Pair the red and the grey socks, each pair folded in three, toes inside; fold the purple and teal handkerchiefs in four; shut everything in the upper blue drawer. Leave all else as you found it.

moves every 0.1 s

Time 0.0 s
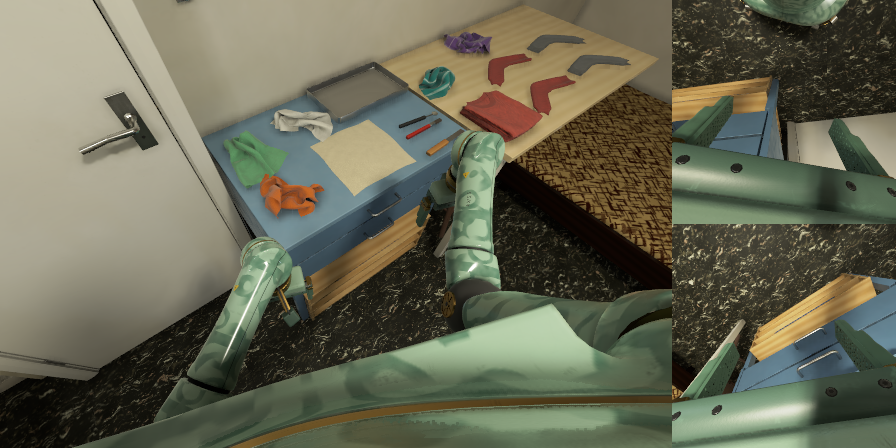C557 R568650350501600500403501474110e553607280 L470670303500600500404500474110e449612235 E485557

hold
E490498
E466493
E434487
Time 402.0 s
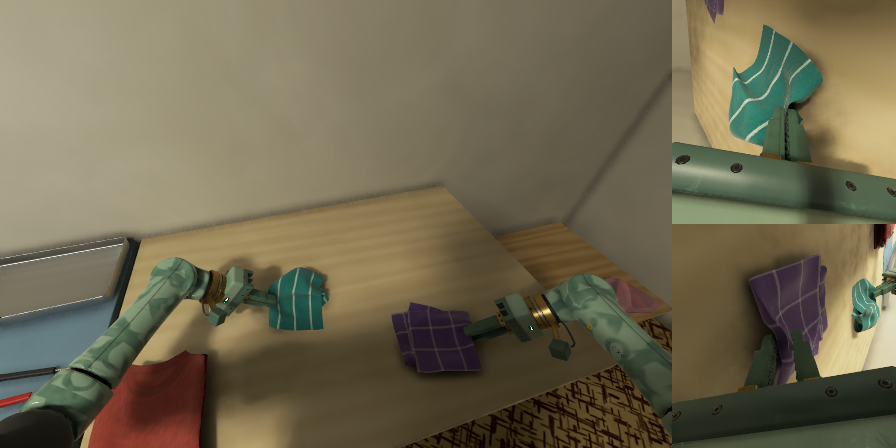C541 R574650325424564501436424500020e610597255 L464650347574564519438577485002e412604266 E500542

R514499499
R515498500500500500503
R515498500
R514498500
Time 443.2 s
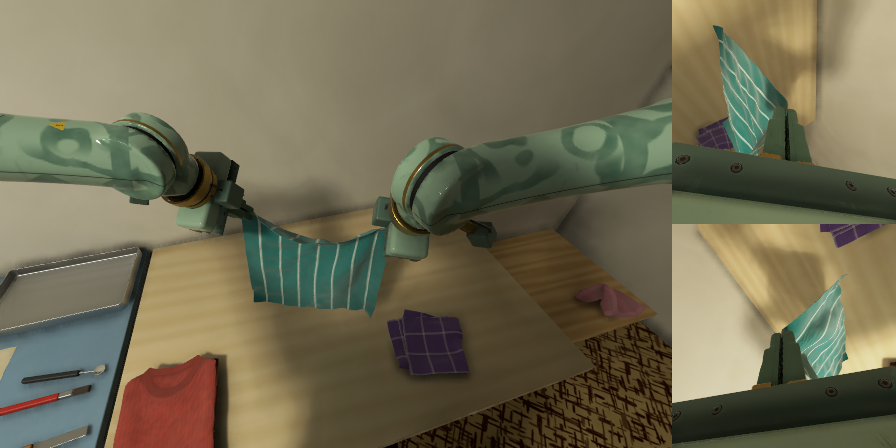C541 R525585338497581558484557419002e596522297 L462585350525581553516443580002e390518285 E500542

R500499499 Le500496500
hold
hold
hold
hold
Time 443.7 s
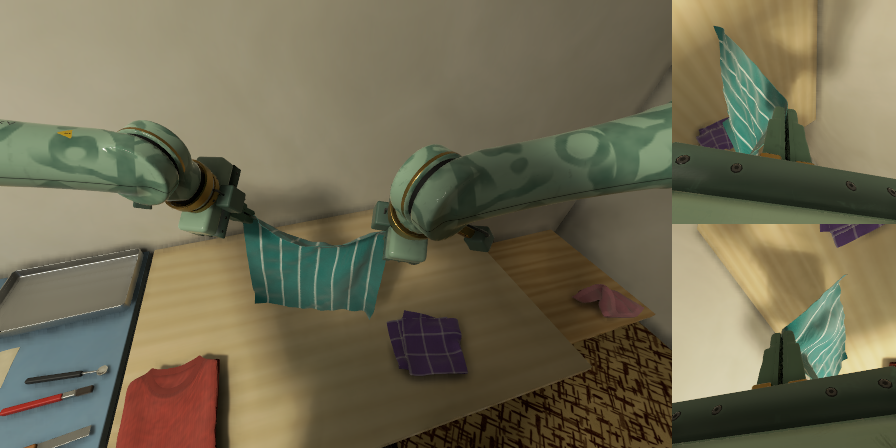C541 R525586338496581558485557419002e596523297 L462586350525581553516443580002e390519285 E500542

hold
B498502492
B494507477
B489512461
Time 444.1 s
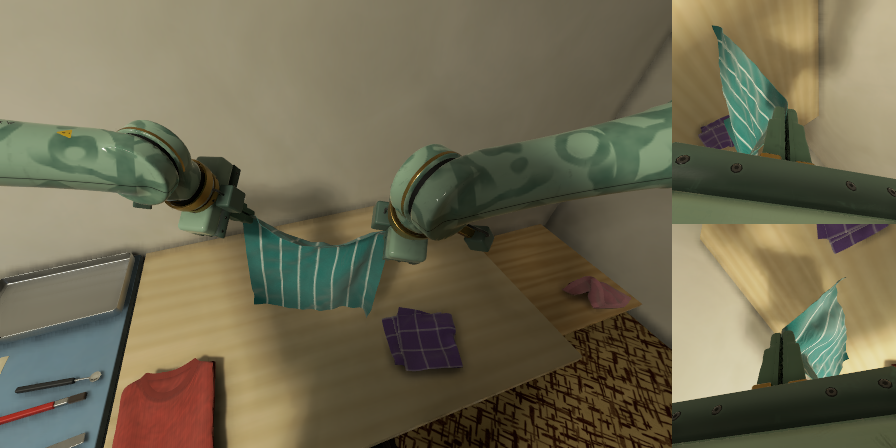C542 R524586338496581558485557419002e595523298 L462586350525581553516443580002e389519283 E500542

B485515447
B483518440
B483519439
B484517443
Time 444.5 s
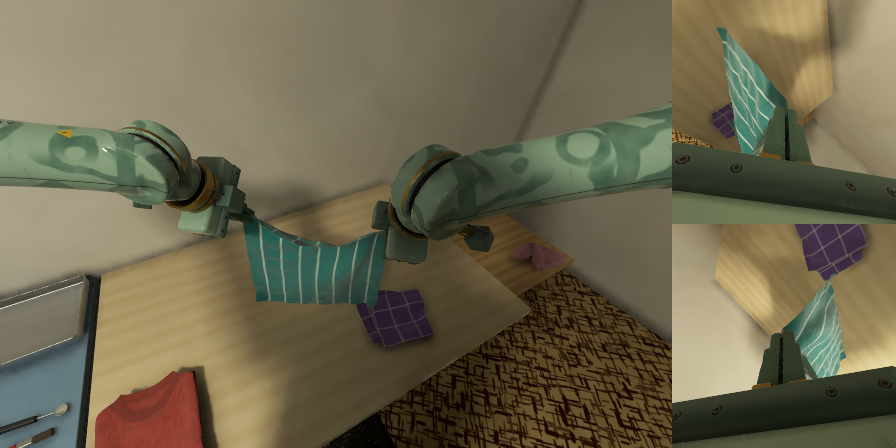C541 R525586338496581558485557419002e595523300 L462586350525581553516443580002e389519284 E500542

B487513454
B491509470
hold
hold
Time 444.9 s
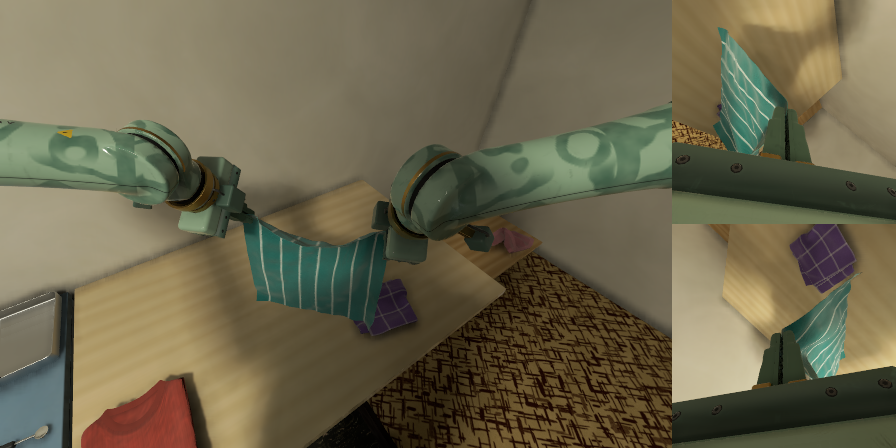C541 R525586338496581558485557419002e596523297 L462586350525581553516442580002e390519285 E500542

hold
hold
hold
hold
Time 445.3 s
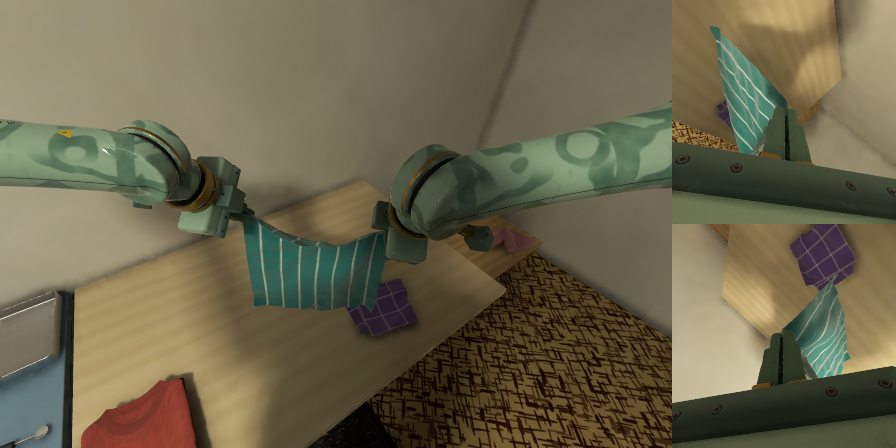C541 R525586338496581558485557419002e596523297 L462586350525581553516442580002e390519285 E500542

hold
hold
hold
hold
